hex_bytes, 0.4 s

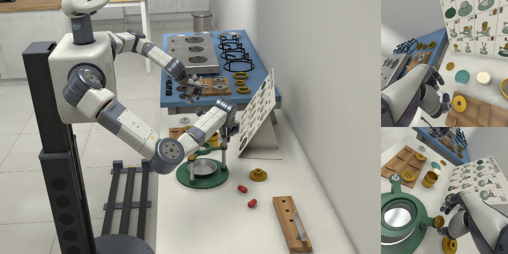R 103 904 1580, 0 100 -1, 21 1 98, 33, tips 9 20 125, 24 68 125, 6 69 125, -10 40 66, -22 39 60. L -17 877 1915, -1 100 0, -67 0 -74, 12, tips 17 -28 107, 17 -66 108, 7 -44 74, -10 -40 66, -21 -39 59. Base. Camera 1047, -2 47 88, 100 4 0

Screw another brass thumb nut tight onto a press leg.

86277180B800800800B7482681F7F6800800800800800800800800800800800800800800800800800800E05800800800800800800800800800800800800800800800800800800
